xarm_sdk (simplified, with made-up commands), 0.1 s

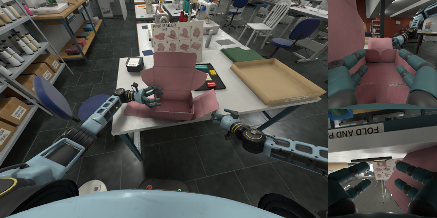R 484 -272 848, 88 19 -44, -17 98 8, 44, tips 19 -30 114, 19 30 114, -19 30 114, -19 -30 114. L 531 51 905, -6 -99 9, -100 6 0, 60, tips 18 38 131, 19 -38 131, -19 -38 131, -19 38 131. Base. Head 3 53. Camera 124 3 1334, 60 3 -80, 6 -100 0
right.set_servo_cartesian([483.7, -272.1, 848.3, 169.4, 63.6, -179.5])
right.set_gripper_position(333)
right.move_thumb(18.6, -30.0, 114.0)
right.move_index(18.6, 29.9, 114.4)
right.move_middle(-18.6, 30.3, 114.2)
right.move_ring(-18.6, -29.9, 114.2)
left.set_servo_cartesian([531.0, 50.8, 904.9, 2.1, -84.6, 84.5])
left.set_gripper_position(459)
left.move_thumb(18.4, 38.2, 131.1)
left.move_index(18.6, -38.3, 131.1)
left.move_middle(-18.6, -38.3, 130.8)
left.move_ring(-18.6, 38.3, 131.2)
base.move(0.0, 0.0, 0.0)
head.move(3.2, 52.9)

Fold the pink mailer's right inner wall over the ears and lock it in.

right.set_servo_cartesian([515.4, -305.6, 838.9, 187.9, 56.1, -155.1])
right.set_gripper_position(334)
right.move_thumb(18.6, -30.1, 114.1)
right.move_index(18.6, 30.0, 114.4)
right.move_middle(-18.6, 30.8, 114.8)
right.move_ring(-18.6, -30.7, 114.2)
left.set_servo_cartesian([531.1, 51.2, 899.1, 1.5, -83.8, 85.0])
left.set_gripper_position(462)
left.move_thumb(18.4, 37.5, 131.1)
left.move_index(18.6, -38.0, 131.2)
left.move_middle(-18.6, -39.9, 130.7)
left.move_ring(-18.6, 39.4, 130.9)
base.move(-0.1, 0.0, 0.0)
head.move(3.2, 52.8)
